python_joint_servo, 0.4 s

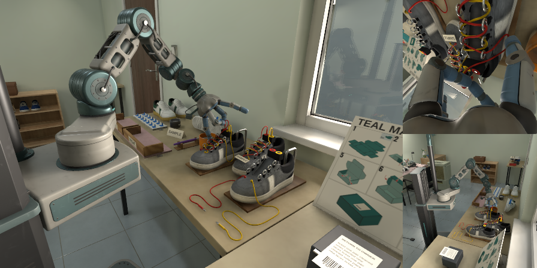R joints -47 53 35 111 43 11 -38, 570 -151 151, 18 -70 -70, 97 25 -1, 0, tips 0 -9 127, 101 0 154, 0 9 127, -102 0 154. Torso joints 586. Base. Camera -229 -583 456, 77 54 -35, 58 -82 0
arm.servo_j([-0.814, 0.922, 0.605, 1.939, 0.756, 0.185, -0.669])
arm.gripper.move(0.000)
arm.move_thumb(0.000, -0.009, 0.127)
arm.move_index(0.101, 0.000, 0.154)
arm.move_middle(0.000, 0.009, 0.127)
arm.move_ring(-0.102, 0.000, 0.154)
torso.move(0.586)
base.move(0.000, 0.000, 0.000)

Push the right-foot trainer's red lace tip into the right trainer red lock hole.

arm.servo_j([-0.812, 0.920, 0.616, 1.938, 0.755, 0.179, -0.662])
arm.move_thumb(0.000, -0.007, 0.126)
arm.move_middle(0.000, 0.005, 0.124)
arm.move_ring(-0.101, 0.000, 0.154)
